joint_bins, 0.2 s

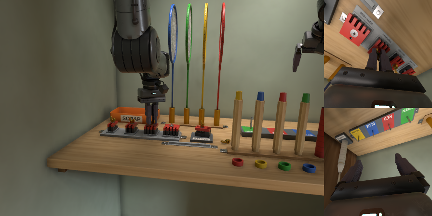R joints -2 19 0 123 -70 -79 88, 460 -256 268, 57 -8 -82, 16 99 2, 94. L joints 3 -1 2 84 29 -87 1, 440 287 61, 0 0 -100, -52 85 0, 13. Torso joints 534. Base. Camera -450 80 318, 96 18 -22, 19 -98 1

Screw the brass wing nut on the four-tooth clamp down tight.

128 128 128 128 128 128 128 255 129 128 128 127 128 128 128 85 128 128 128 128
